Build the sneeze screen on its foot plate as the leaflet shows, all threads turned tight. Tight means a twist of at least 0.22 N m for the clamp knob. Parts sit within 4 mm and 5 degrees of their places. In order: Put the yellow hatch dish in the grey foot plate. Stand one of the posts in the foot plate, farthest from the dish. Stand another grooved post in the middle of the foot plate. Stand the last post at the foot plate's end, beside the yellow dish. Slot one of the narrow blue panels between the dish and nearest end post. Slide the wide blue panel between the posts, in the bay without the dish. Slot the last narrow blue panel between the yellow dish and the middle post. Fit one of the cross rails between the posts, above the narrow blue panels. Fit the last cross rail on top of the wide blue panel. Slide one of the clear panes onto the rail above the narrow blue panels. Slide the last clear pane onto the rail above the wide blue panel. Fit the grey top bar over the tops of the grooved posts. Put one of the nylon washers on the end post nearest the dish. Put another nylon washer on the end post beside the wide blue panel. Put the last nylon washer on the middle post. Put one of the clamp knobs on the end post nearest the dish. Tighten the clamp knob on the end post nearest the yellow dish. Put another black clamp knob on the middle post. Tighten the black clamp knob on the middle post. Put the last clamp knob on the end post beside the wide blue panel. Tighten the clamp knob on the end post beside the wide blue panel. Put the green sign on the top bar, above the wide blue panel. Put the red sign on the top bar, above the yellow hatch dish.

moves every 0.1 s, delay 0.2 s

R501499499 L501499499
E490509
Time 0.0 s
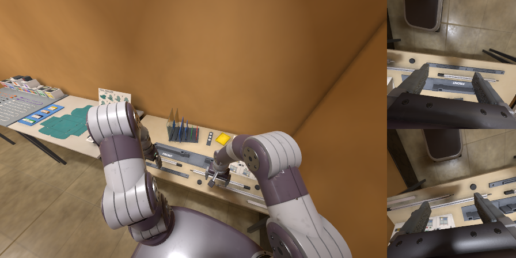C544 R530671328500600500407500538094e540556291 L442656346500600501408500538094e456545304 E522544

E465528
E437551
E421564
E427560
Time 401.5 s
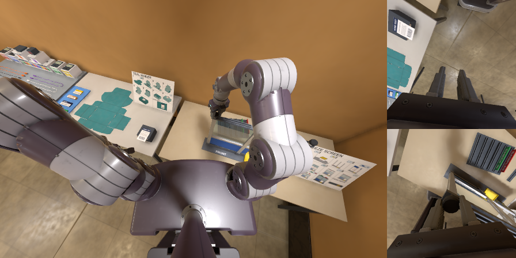C562 R531654357500600499593500537035e539548308 L402662294478597504500504400028e431539280 E500562

hold
R501499498500498500510
R501499498500493500500
R502500498500474500500
R501500499500455501500
R500500499500448501500
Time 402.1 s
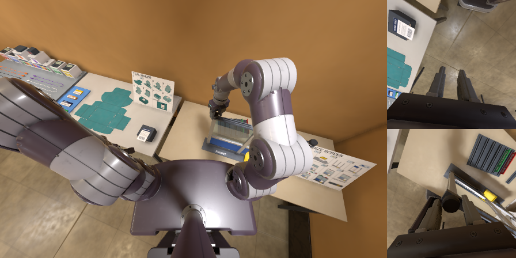C562 R531654357500600499589500546045e539548308 L402662294478597504500504400028e431539280 E500562

R500499499500446501500
R501499499500446501500
R501499499500446501500
R501499499500446500500
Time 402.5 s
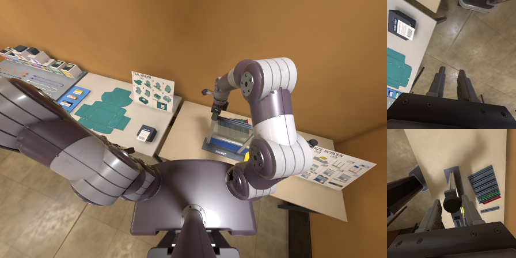C562 R531654357500600499530501595045e539548308 L402662294478597504500504400028e431539280 E500562

R501499499500446500500
R501500499500446501500
R501500499500446501500
R500499499500446501500
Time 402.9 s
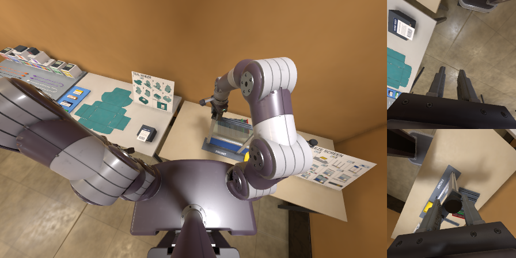C562 R531654357500600500451501587045e539548308 L402662294478597504500504400028e431539280 E500562

R500499499499446500500
R501499499499445500500
R501499500500446501500
R501500499500446501500
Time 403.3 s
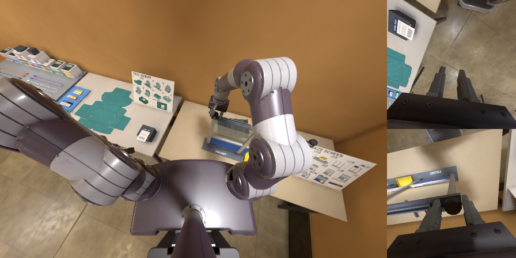C562 R531654357501600499403501523045e539548308 L402662294478597504500504400028e431539280 E500562

R501500499500446501500
R500499499500446501500
R500499499500446500500
R501499499500446500500
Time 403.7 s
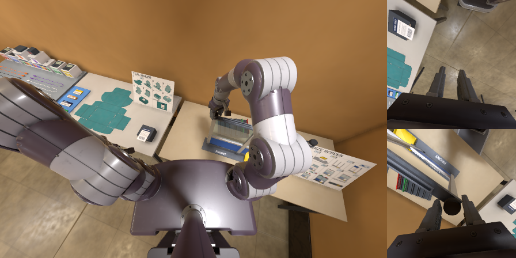C562 R531654357500600499417499444045e539548308 L402662294478597504500504400028e431539280 E500562

R501500499500446501500
R501500499500446501500
R501499499500445500500
R501499499500446500500
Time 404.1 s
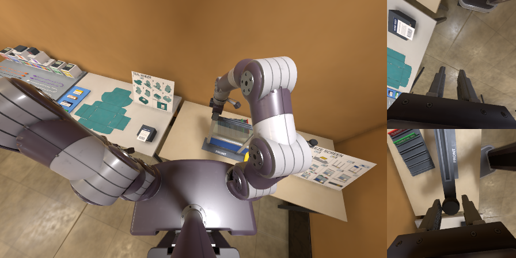C562 R531654357500600499484499401045e539548308 L402662294478597504500504400028e431539280 E500562

R500499498500446501500
R500499499500446501500
R501499499500446501500
R501500499500446501500
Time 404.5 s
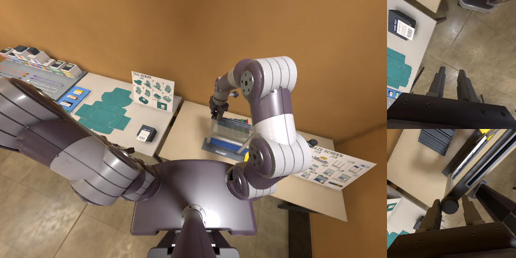C562 R531654357500600499562499421045e539548308 L402662294478597504500504400028e431539280 E500562

R501500499500450501486
R501499499500471500500
R501499499500496500500
R502499498500523500500
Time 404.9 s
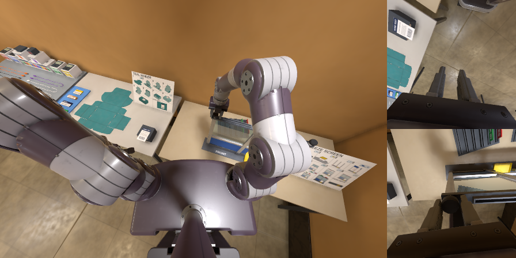C562 R531654357500600499599500485035e539548308 L402662294478597504500504400028e431539280 E500562

R502499498500544499500
R503499498500553499493
R503499498500556499500
R503499498500556499500
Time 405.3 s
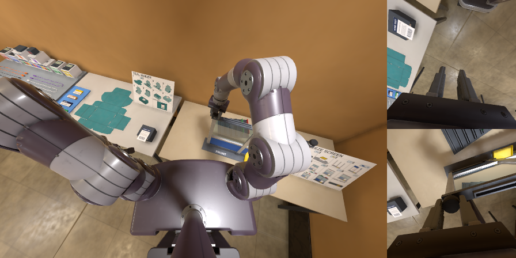C562 R531654357500600499589500455036e539548308 L402662294478597504500504400028e431539280 E500562

R504499498500555499500
R504499498500555498500
R504499497500556498500
R504499497500555499500
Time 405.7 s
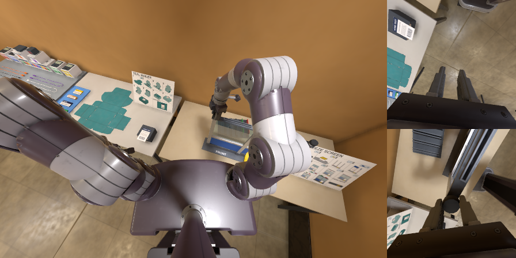C562 R531654357499600500518500402035e540548308 L402662294478597504500504400028e432539279 E500562

R504499497500555499500
R504499497499555499500
R504499497499555499500
R504499498500555499500
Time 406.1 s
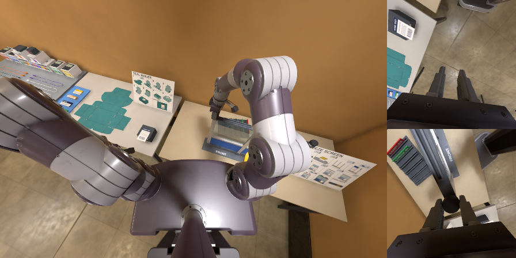C562 R531654357500600500440500420035e540548308 L402662294478597504500504400028e432539279 E500562

R504499498500555499500
R504499497500555499500
R503499497500555499500
R503499498500555499504
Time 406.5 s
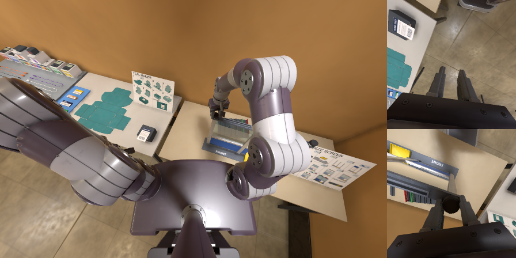C562 R531654357500600500401500490035e539548308 L402662294478597504500504400028e432539279 E500562

R503499498500555499500
R503499498500555499500
R503499498500554499500
R502499498500555499500
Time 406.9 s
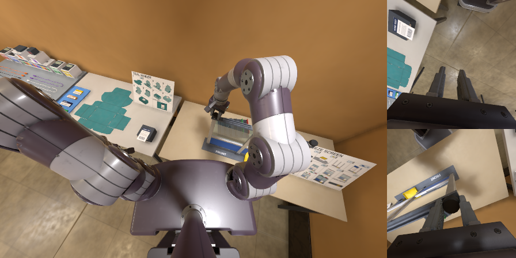C562 R531654357500600500425500566035e539548308 L402662294478597504500504400028e431539280 E500562

R502499498500556499500
R502499498499555499500
R502498498499555499500
R502498498500555499500
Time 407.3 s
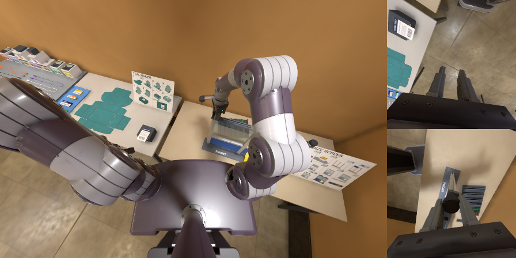C562 R531654357500600500497500600035e539548308 L402662294478597504500504400028e431539280 E500562

R501498498500555499500
R502498498500554499500
R502498499500550499500
R502498499500532499500
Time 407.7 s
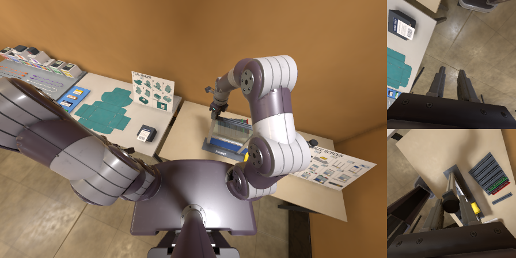C562 R531654356500600499572501570035e539548308 L402662294478597504500504400028e431539280 E500562

hold
hold
hold
R502499498500498500510
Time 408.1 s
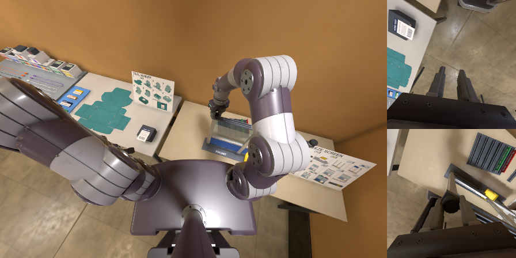C562 R531654357500600499593500538035e539548309 L402662294478597504500504400028e431539280 E500562

R502499498500493500509
R502499499500475500500
R501500499500456500500
R500500499500447501500
R500499499500446501500
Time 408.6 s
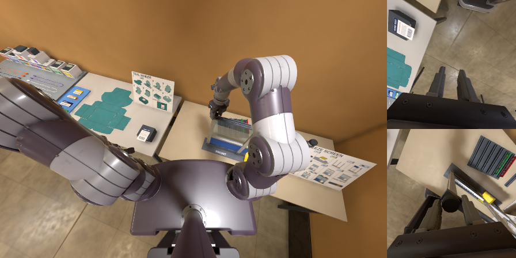C562 R531654357500600499585500553044e539548309 L402662294478597504500504400028e431539280 E500562

R500499499500446501500
R501499499500446501500
R501500499500445501500
R501500499500446501500
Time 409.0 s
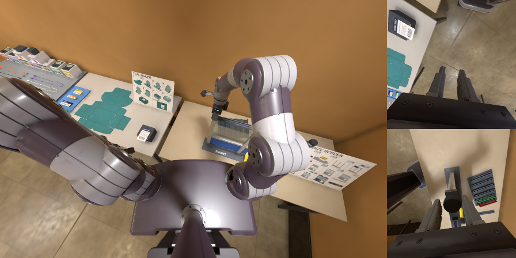C562 R531654357500600499530501595044e539548309 L402662294478597504500504400028e431539280 E500562

R501499499500446501500
R501499499500446501500
R500499499500446500500
R500499499500447500500
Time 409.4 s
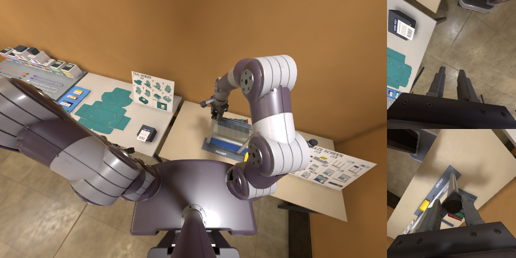C562 R531654357500600499450501587044e539548309 L402662294478597504500504400028e431539280 E500562

R501499499500446501500
R501500499500446501500
R501500499500446500500
R501499499500445500500
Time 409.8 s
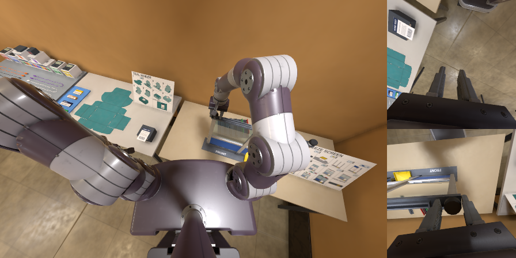C562 R531654357500600500403500522044e539547309 L402662294478597504500504400028e431539280 E500562

R500499499499446501500
R500499499499447501500
R501500499500446500500
R501500499500446500500
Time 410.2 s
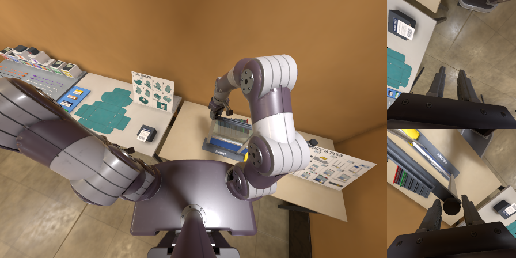C562 R531654357500600499424499436044e539547309 L402662294478597504500504400028e431539280 E500562

R501499499500446501500
R501499499500446501500
R501499499500447501500
R501500499500447501500
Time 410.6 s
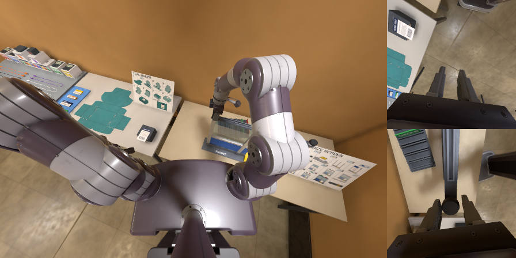C562 R531654357500600499496499400044e539548309 L402662294478597504500504400028e431539280 E500562

R501500499500447501500
R500499499500446501500
R500499499500445501500
R501499499500450501482
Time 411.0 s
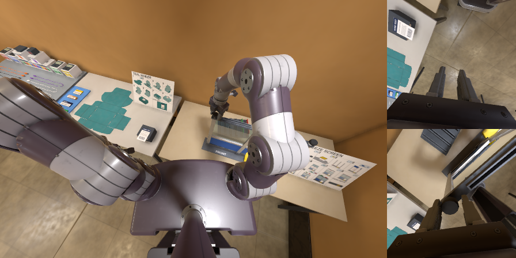C562 R531654357500600499570499428044e539548309 L402662294478597504500504400028e431539280 E500562

R501499499500471500500
R502500498500495500500
R503499498501522500500
R502499498500542499500
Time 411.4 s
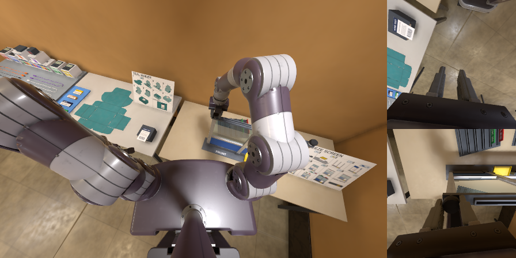C562 R531654357500600499599499487035e539548309 L402662294478597504500504400028e432539280 E500562

R503499498500551499500
R503499498500553499500
R503499498500552499500
R503499498500552499500
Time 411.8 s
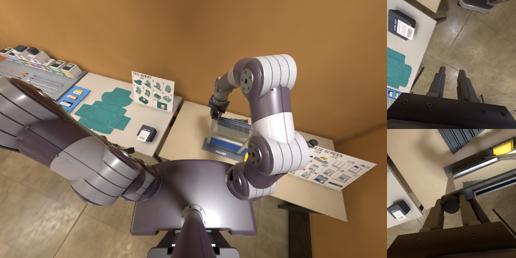C562 R531654357500600499580500441035e539547309 L402662294478597504500504400028e432539280 E500562

R503499497500552499500
R504499497500552499500
R504499498499553499500
R504499498499552499500
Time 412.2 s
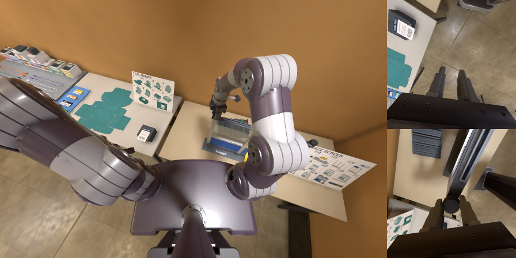C562 R531654357499600500516500401035e540547309 L402662294478597504500504400028e432539280 E500562

R504499497499552498500
R504499497499552499500
R504499497499552499500
R503499497500553499500
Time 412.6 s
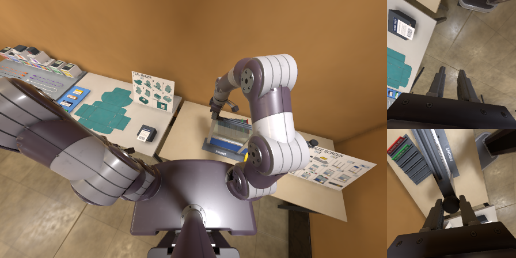C562 R531654357500600500441500419035e540547309 L402662294478597504500504400028e432539279 E500562

R503499497500552499500
R503499497500552499500
R503499498499552499500
R503499498499551499500
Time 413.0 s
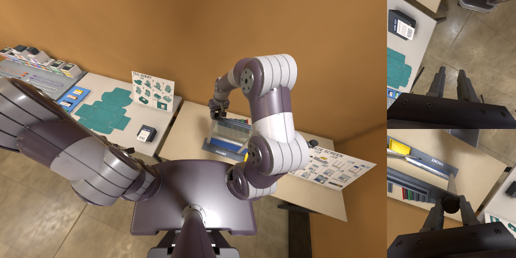C562 R531654357499600500401499483035e539547309 L402662294478597504500504400028e432539279 E500562

R503499498500551498500
R503499498500552498500
R503499497499552499500
R502499497499552499500
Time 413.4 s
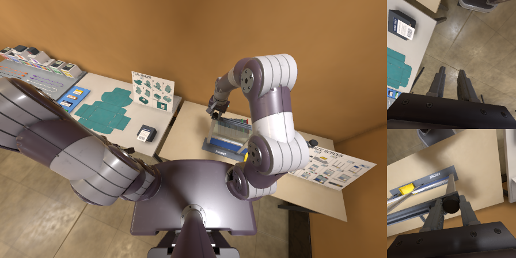C562 R531654357499600500418500557035e539547309 L402662294478597504500504400028e431539280 E500562

R502499498499552499500
R502499498499552499500
R502499498499552499500
R501499498500552499500
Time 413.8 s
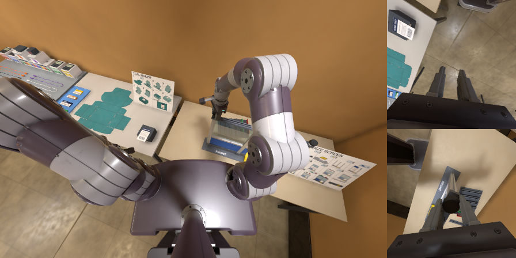C562 R531654357500600500481500598035e539547309 L402662294478597504500504400028e431539280 E500562

R501499499500552499500
R501499499500549499500
R501499499501532500500
hold
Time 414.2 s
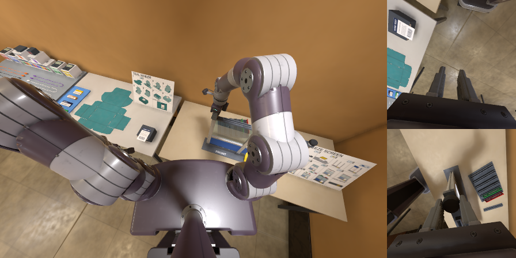C562 R531654357500600499555501584036e539547310 L402662294478597504500504400028e431539280 E500562

hold
hold
R500499499500519500500
R500499499500535499500
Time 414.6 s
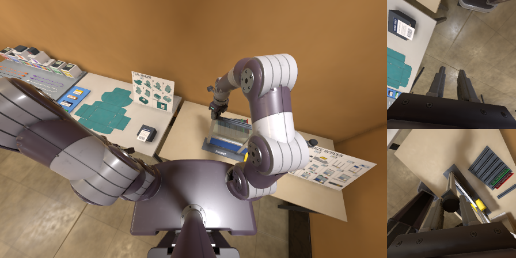C562 R531654357500600500575500566035e539547309 L402662294478597504500504400028e431539280 E500562

R501499499500525499500
R501499499500510500500
hold
R501499500
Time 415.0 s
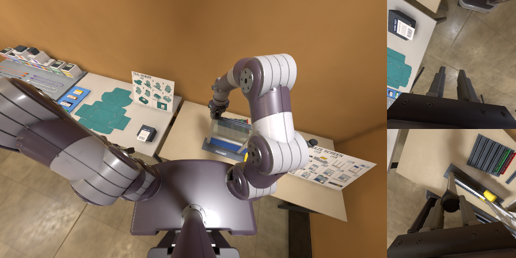C562 R531654357501600500592500540035e539547309 L402662294478597504500504400028e431539280 E500562

R501499500500501500525 L500499501500501500506
L494498510500504501500
R501497499 L488496522500508501500
R501491499 L481495534501511502500
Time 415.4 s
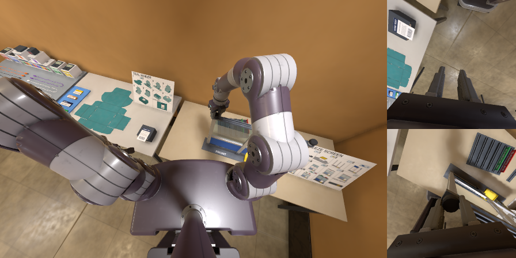C562 R531654357500600499593500538035e539547309 L402662294478597504500504400030e431539280 E500562

R502482499 L477496542501514503500
R506474497 L476497545502516504500
R512477488499500501500 L476498544502517504500
R521485481498500501500 L480498538502514504500
